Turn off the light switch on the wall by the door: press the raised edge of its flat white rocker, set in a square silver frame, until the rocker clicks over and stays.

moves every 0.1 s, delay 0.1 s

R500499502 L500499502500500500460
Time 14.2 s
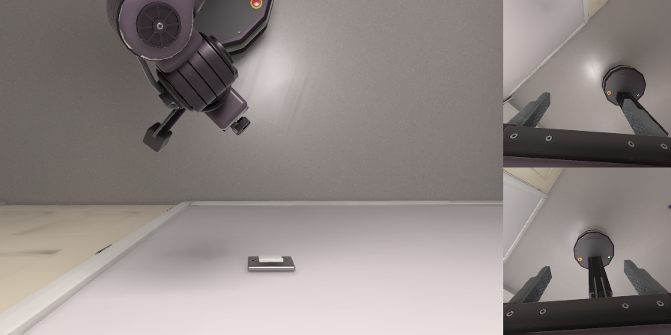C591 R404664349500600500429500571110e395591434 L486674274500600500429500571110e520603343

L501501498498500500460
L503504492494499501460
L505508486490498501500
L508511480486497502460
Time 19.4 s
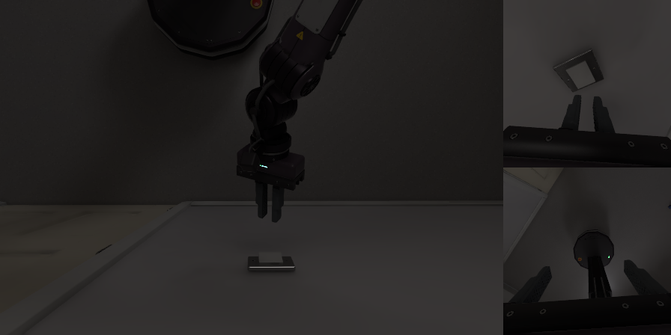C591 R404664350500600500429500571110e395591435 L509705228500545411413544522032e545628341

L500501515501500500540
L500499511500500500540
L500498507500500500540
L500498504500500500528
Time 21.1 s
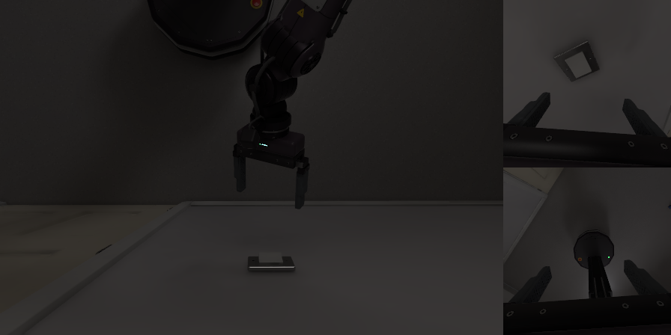C591 R404664349500600500429500571110e395591434 L509706233501545411413544522110e546625344

hold
hold
L500499502
done
